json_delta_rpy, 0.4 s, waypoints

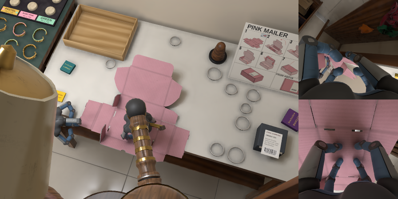R 509 -36 821, 0 -1 -100, -72 69 0, 59, tips 0 -39 179, 40 0 179, -1 40 179, -39 0 179. L 469 261 794, 35 -60 -72, -8 74 -66, 15, tips 0 0 179, 34 0 132, 0 -35 132, -35 0 132. Base. Camera 54 -245 2301, 39 13 -91, 30 -95 -1

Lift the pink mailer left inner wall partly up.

{"right": {"position": {"x": -2.6, "y": -0.6, "z": -12.5}, "rotation": {"roll": 0.3, "pitch": 0.1, "yaw": 0.0}, "grip": 0.31, "thumb": {"thumb_x": 0.0, "thumb_y": -0.6, "thumb_z": -0.3}, "index": {"index_x": 1.2, "index_y": 1.1, "index_z": 1.5}, "middle": {"middle_x": 3.0, "middle_y": 0.9, "middle_z": 1.0}, "ring": {"ring_x": -5.6, "ring_y": -1.5, "ring_z": 1.8}}, "left": {"position": {"x": -0.6, "y": -31.6, "z": 70.0}, "rotation": {"roll": -0.8, "pitch": 2.6, "yaw": -2.1}, "index": {"index_x": -0.1, "index_y": 0.1, "index_z": 1.0}, "middle": {"middle_x": 0.0, "middle_y": -0.1, "middle_z": -0.1}, "ring": {"ring_x": 0.1, "ring_y": -0.1, "ring_z": 0.7}}, "base": {"forward": -0.2, "left": 0.6, "turn_left": 0.0}}
